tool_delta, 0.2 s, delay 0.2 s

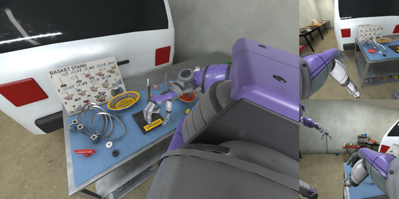R 29 381 271, -20 78 -60, -94 -32 -10, 48, tips 15 16 125, 24 78 126, 6 78 125, -10 40 66. L -386 338 -250, 37 87 33, 66 0 -75, 96, tips 15 12 123, 21 -106 124, 4 -106 125, -13 -107 122. Base. Head -62 44. Camera 1386, 0 69 72, 100 0 0

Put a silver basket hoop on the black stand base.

R494544501514488471501t500500500i500500500m500500500r500500500 L500500500 B500500500
